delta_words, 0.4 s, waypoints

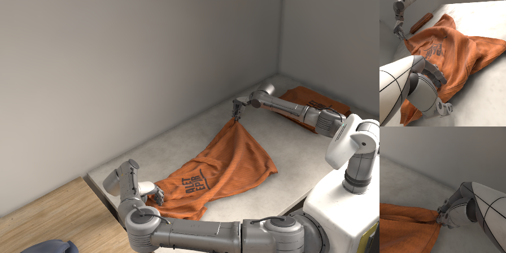R 142 1141 1577, -26 96 -8, -61 -10 78, 0, tips 19 51 134, 27 58 137, 4 50 134, -11 51 132. L -250 1169 1043, 3 100 2, -79 4 -61, 45, tips 14 -20 134, 25 -81 135, 7 -81 135, -12 -82 132. Base. Camera 1195, -5 60 80, 100 8 0

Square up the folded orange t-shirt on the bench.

R right 0t506539478i491472486m501490494r500501500 L down 4 away 1 open 1t500500500m500500500 B500500500
